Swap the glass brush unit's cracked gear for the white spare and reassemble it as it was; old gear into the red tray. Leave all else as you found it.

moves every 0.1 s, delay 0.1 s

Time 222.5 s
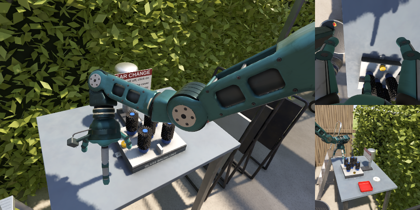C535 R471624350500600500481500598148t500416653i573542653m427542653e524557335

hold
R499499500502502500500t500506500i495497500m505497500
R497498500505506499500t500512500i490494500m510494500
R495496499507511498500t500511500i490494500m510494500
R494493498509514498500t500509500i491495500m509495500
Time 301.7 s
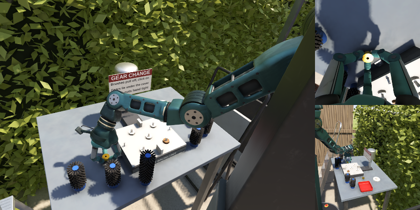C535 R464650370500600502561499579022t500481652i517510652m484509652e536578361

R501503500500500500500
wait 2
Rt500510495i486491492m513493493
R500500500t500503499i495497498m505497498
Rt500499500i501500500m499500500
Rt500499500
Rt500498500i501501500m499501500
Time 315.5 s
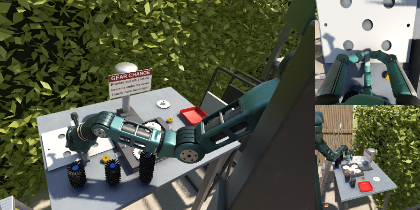C535 R441648375482593531598517507019t500487651i511506652m476514651e534603350

Rt502531478i464474461m533481480
Rt502531478i464474461
R500501500500500500500t501523486i472481476m525486488
R500500500t500507497i491493495m508496498
Rt500499500i501500500m500500501
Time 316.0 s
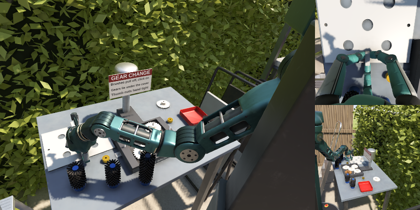C535 R441648375482594530598517507019t500487651i511506652m476514651e534603350

Rt500499500m499501500
Rt500499499i501501499
Rt500499499i501501499m498501499
R500500500t500492499i507504499m494503500
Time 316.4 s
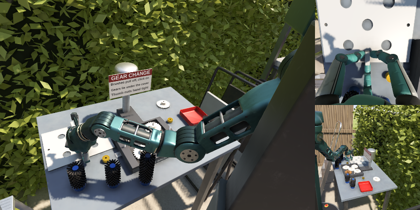C535 R441648375482593530598517507024t500484652i514508652m475514651e534603350

Rt500483500i515508500m487508501
Rt500481501i518510501m484509501
Rt500485501i514508501
hold
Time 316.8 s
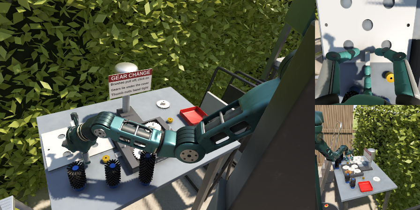C535 R441648375481593531598517507056t500466652i528516652m463521652e534603350

Rt500497500m494503501
Rm494503501
R501498500m494504501
R501492499m493504501
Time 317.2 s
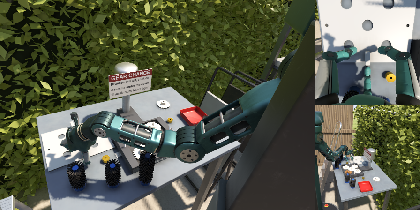C535 R441648375481593530598517507065t500461652i533519653m461523652e534603350

R501481500
R506472502499500500500m501499500
R524475507497500498500m505497500
R543484511496500497500m506496500
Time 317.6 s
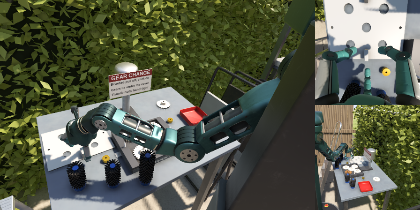C535 R443639375482594529598517507069t500461652i533519653m456525653e534603350

R552490513495500496500m506497500
R554492514494500496500m505497500
R554493514494500495500m505497500
R554494514494500495500m504498500
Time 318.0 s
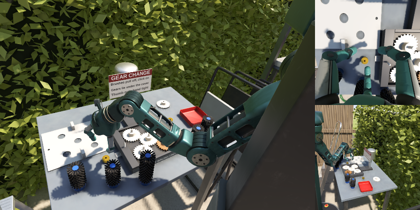C535 R465635380486596522599513506064t500461652i533519653m463522653e546610353

R554494514494500495500
R555494514494500495500
R555493514494501495500
R555493514494501495500
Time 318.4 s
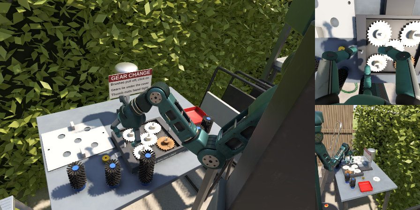C535 R488632385491599514600508505062t500461652i533519653m465520653e557615355

R554494514494500495500
R554495514494500495500
R553499514494501496500
R548505512494501496500
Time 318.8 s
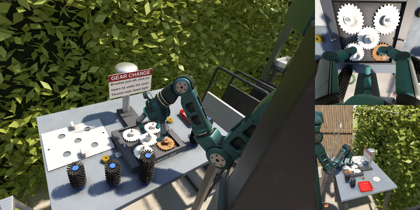C535 R511629390496600505600503504062t500461652i533519653m466520653e567618358

R533516508
R516522504498500498500
R505516501
R501506501
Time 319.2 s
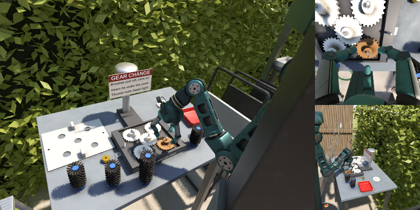C535 R523636393499600500600501504062t500461652i533519653m466520653e576620355

hold
hold
R500506500t500503500i497498500m503498500
R500513500t500505500i495497500m505497500
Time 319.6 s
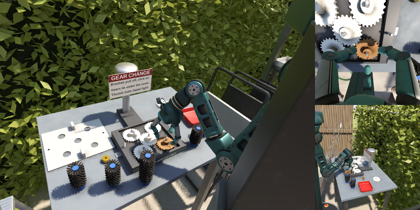C535 R523637393500600500600500504061t500461652i533519653m466520653e576620355

R500516499
R500514500t500505500i495497500m505497500
R500508500t500505500i495497500m505497500
Rt500505500i495497500m505497500
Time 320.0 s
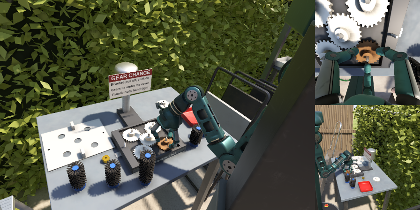C535 R523643393500600500600500504048t500468652i528516653m471517653e578621353

Rt500505500i495497500m505497500
R500500500t500505500i495497500m505497500
Rt500505500i495497500m505497500
Rt500505500i495497500m505497500
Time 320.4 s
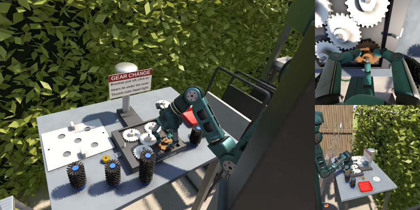C535 R523643393500600500600500504035t500474652i522512653m477513653e579621352

Rt500505500i495497500m505497500
Rt500505500i495497499m505497499
Rt500505500i495497499m505497499
Rt500501500i499499499m501499499
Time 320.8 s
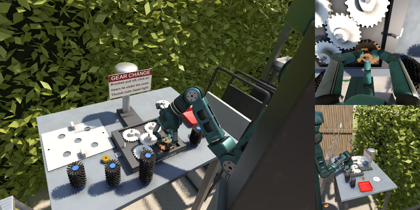C535 R523643393500600500600500504024t500480653i517510653m482510653e579621352

Rt500509495i487493493m513492493
Rt500519490i476486484m525486484
Rt500525485i468482476m532482476
R500499500i469482477m531482478
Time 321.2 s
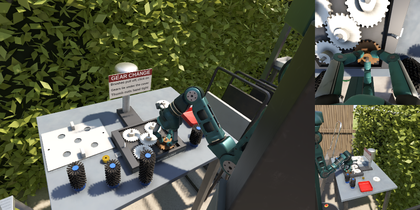C535 R523643393500600500600500504020t500481652i515509652m484509652e579621352

R500492500m530483478
R500484500i470483478
R500479500
R500478500
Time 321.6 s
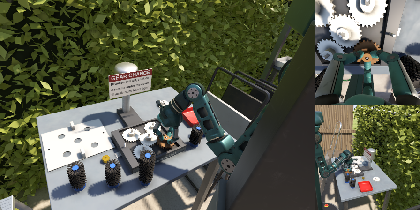C535 R523639393500600500600500504019t500481652i514508651m485509651e577620354

R500479500
R500482500
R500489500
hold
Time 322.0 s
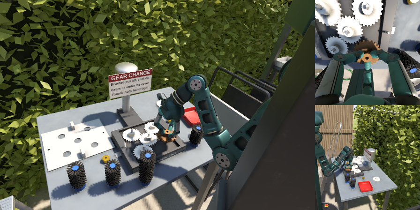C535 R523630393500600500600500504019t500481652i514508651m485509651e573619358

hold
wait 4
R500501500
hold
hold
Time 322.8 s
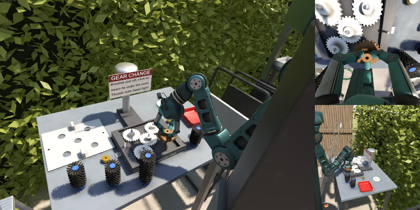C535 R523630393500600500600500504019t500481652i514508651m485509651e573619359

hold
R508500511500502500500
R516501523500503500500
R524502534500505500500
R529503541500505500500
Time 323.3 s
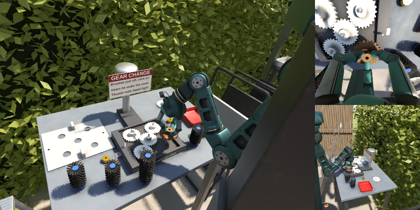C535 R527631397500600500600500501019t500481652i514508651m485509651e574619360

R531504544500506500500t500525485i471482478m529482479
R531504544500506500500i471482478m529482479
R531503544500506500500i471482478m529482479
R531503544501506500500i471482478m529482479
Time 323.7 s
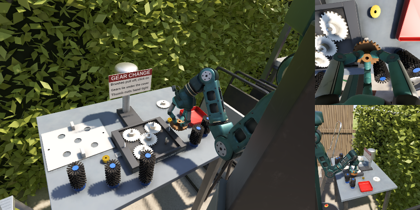C535 R540632415499600500600501493019t500481651i514508651m485509651e577617367

R531503544501506500500i471482478m529482479
R531503544501506500500i471482478m529482479
R531503544500506500500i471482478m529482479
R529504542500505500500i471482478m529482479
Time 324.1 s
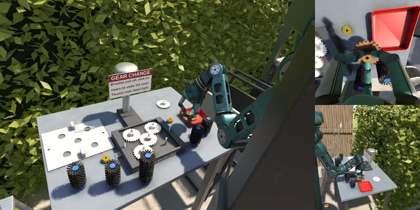C535 R553634434499600500599501484019t500481651i514508651m485509651e581614378

R523508533501504500500i471482478m529482479
R515512521501503500500i471482478m529482479
R507509509i471482478m529482479
Ri472482478m529482479
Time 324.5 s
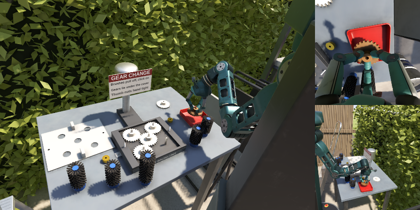C535 R564637448498600500597502478019t500481651i514508651m485509651e585610385

Ri472482478m528482479
Ri472481478m528482479
R500501501i472481478m528482479
R501508504i472481478m528482479
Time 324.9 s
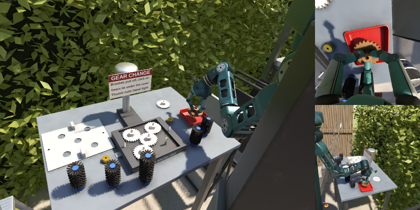C535 R564638448498600500597502477019t500481651i514508651m485509651e585610385

R502516506i472481478m528482479
R502519504i472481478m528482479
R501518501i472481478m528482479
R500515500i472481478m528482479
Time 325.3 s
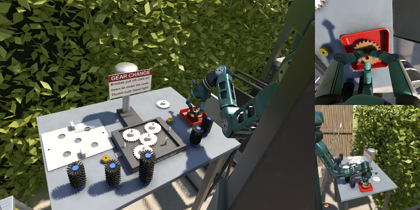C535 R565643450498600500597502478019t500481651i514508651m485509651e586611385

R500511499i472481478m528482479
R500506500i472481478m528482479
Ri472481478m528482479
Ri472481479m528482479
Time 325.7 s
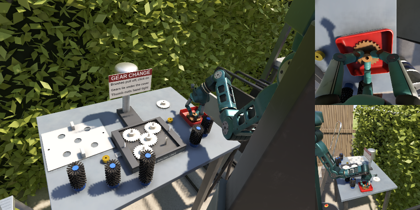C535 R565648450498600500597502478019t500481651i514508651m485509651e586611383

Ri472481479m528482479
Rt500519490i478485486m522486486
Rt500507497i492495496m508495496
R500500499t500499500i501500500m499500500
Rt500499500
Rt500499500i501501500m499501500
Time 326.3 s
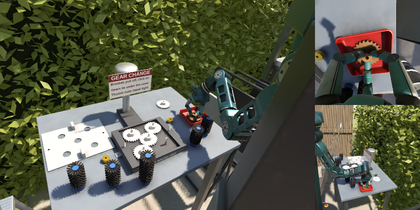C535 R565648450498600501597502477021t500480652i516509652m484509652e586611383

Rt500498500i501501500m499501500
Rt500494500i506503500m495503500
Rt500487500i513507500m489507500
Rt500488500i513507500m488507500
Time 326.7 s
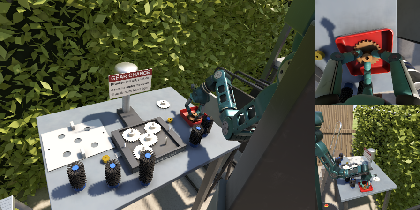C535 R565648450498600500597502477031t500475652i520511652m480512652e586612383

R500497500
R500492501
R497484503
R491480505500501500500
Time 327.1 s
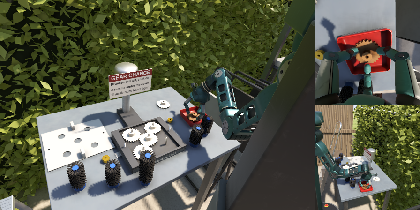C535 R565646450498600500597502477054t500465652i530518652m470518652e586611384

R477486512t500500501
R464493520500502499500
R457497524500503499500
R455498525500503500500
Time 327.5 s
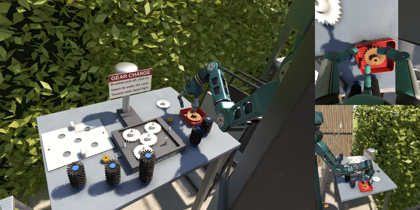C535 R554641456499600500597501475054t500465653i531518652m469518652e582607390

R456498524500503500500
R457498524
R457497524501502500500
R459498523501503500500
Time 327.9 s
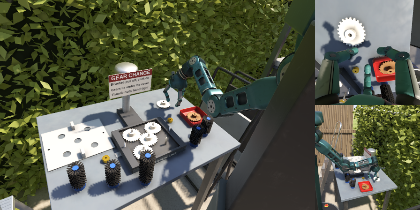C535 R535640467500600499596500472054t500465653i531518652m469518652e572598400

R469504517
R480509511501501500500
R491508505
hold
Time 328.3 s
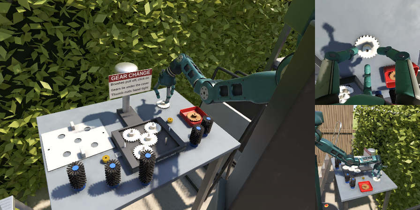C535 R523642474501600500595499469054t500465653i531518652m469518652e563587407

hold
R501500500
R501501501t500504500i498499501m502499501
R500507502t500506500i497498501m503498501
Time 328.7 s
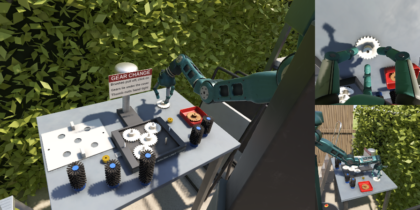C535 R523642474500600500595500469054t500465653i531518652m469518652e563587407

R500512503t500506499i496498500m504498500
R500515503t500506500i495497500m505497500
R500514502t500505500i495497500m505497500
R500509500t500505500i496497500m504497500
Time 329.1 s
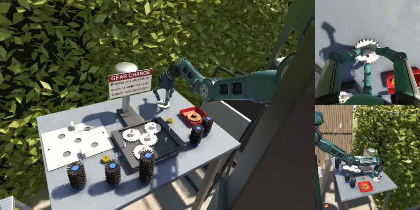C535 R523647475500600500595500469042t500473653i526515653m474515653e563586408

Rt500505500i495497500m505497500
Rt500505500i495497500m505497500
Rt500505500i495497500m505497500
Rt500505500i495497500m505497500
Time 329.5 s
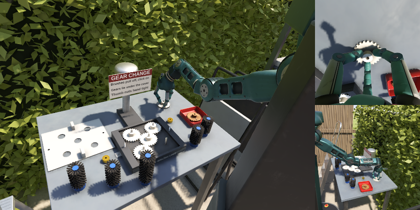C535 R523649475500600500595500469029t500479653i520512653m480512653e563586408

Rt500505500i495497500m505497500
Rt500503500i498499500m502499500
Rt500509495i487493493m513493493
Rt500519489i476486484m524486484
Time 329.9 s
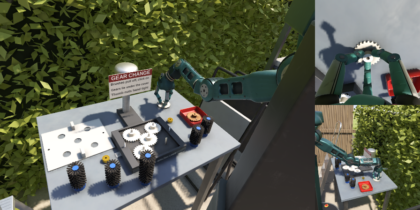C535 R523649475500600500595500469023t500482653i518510653m482510653e563586408

Rt500526484i468482475m532481475
Rt500524485i469482477m532482476
R500499500i470483479
R500492500t500523486
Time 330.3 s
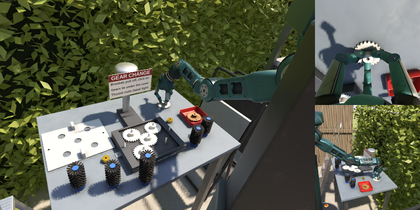C535 R523649475500600500595500469019t500485651i515509651m483510652e563586408

R500485500
R500482500
R501484500
R501489500
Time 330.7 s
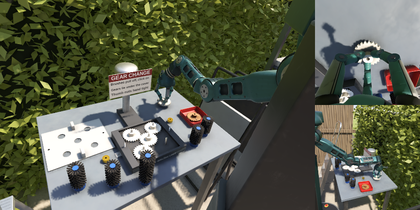C535 R523643475500600500595500469019t500485651i515509651m483510652e563586408

hold
R500500500
hold
R500499498
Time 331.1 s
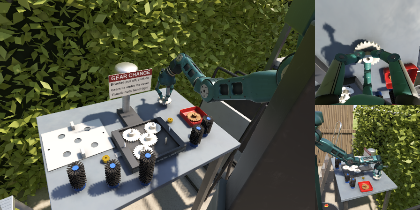C535 R523641475500600500595500469019t500485651i515509651m483510652e563586408

R500498487
R500496473499499500500
R500494460499498500500
R501492452499497500500
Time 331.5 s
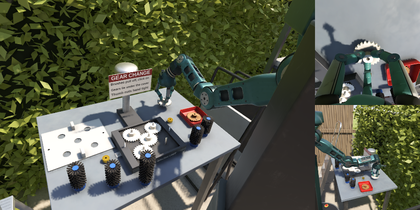C535 R523640468500600500595500470019t500485651i515509651m483510652e564592403

R501492447499497500500
R501491446499497500500i470484479
R501491446498497500500
R501492447498497499500i470484479
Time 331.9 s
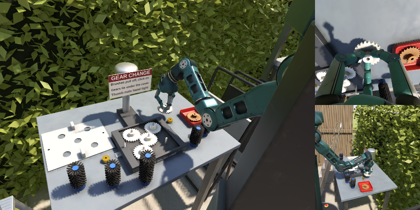C535 R523636445500600499597500474019t500485651i515509651m483510652e566605389

R500492447i470484479
R500492447498497500500i470484479m532481475
R500492447498497500500i470485479
R501492447498497500500i470485479
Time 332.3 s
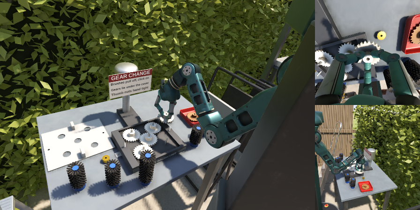C535 R523633423500600498598500478019t500485651i515509651m483510652e568613376

R501492447498497499500i470485480m532482476
R500492448499497499500i470485480
R500497454499498500500i470485480
R500504463498498500500i470485479m532481475
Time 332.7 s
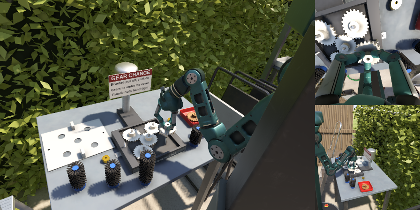C535 R523630401500600497598499482019t500485651i516509651m483510652e570617364

R500509479i470485479
R500512493i470485479
R500512500i470485480
R500509501i470485480
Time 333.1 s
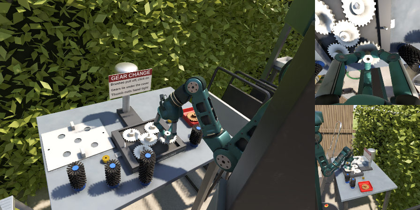C535 R523634393501600496599499483019t500485651i516509651m483510652e574619357

R500505500i470485480
Ri470485479
Ri470485479
Ri470485480
